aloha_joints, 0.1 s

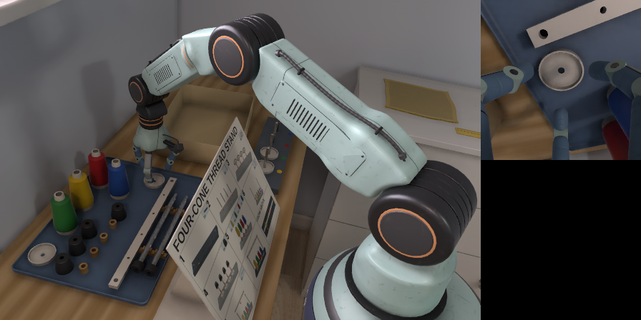R joints 28 59 66 3 50 -70, 551 -298 53, -1 0 -100, 76 66 -1, 63, tips 0 -39 146, 35 20 146, -34 20 146. Torso joints 305. Base. Camera 185 462 751, 13 -78 -61, -96 -24 10
[0.480, 1.037, 1.156, 0.052, 0.866, -1.227, 0.45, 0.000, -0.039, 0.146, 0.035, 0.020, 0.146, -0.034, 0.020, 0.146, 0.305, 0.000, 0.000, 0.000]

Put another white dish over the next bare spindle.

[0.479, 1.067, 1.147, 0.053, 0.844, -1.227, 0.44, 0.000, -0.039, 0.146, 0.035, 0.020, 0.146, -0.034, 0.020, 0.147, 0.305, 0.000, 0.000, 0.000]
